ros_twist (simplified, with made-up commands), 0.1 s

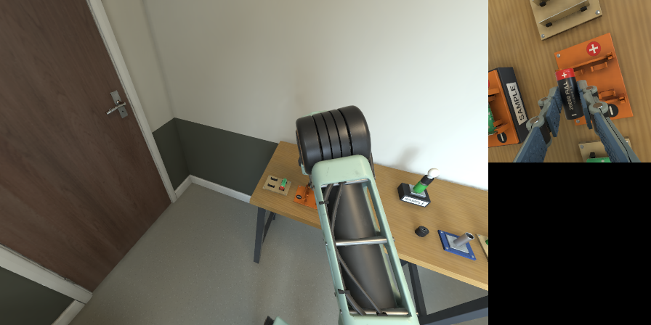R 622 210 80, 26 -23 -94, -96 -11 -24, 26. Base. Camera -9 179 699, 63 39 -67, 53 -85 0

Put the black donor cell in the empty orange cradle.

twist: {linear: {x: -0.004, y: -0.003, z: -0.035}, angular: {x: 0.00, y: 0.00, z: 0.00}}
gripper: {position: 0.018}
cmd_vel: {linear: {x: 0.000, y: 0.000}, angular: {z: 0.00}}
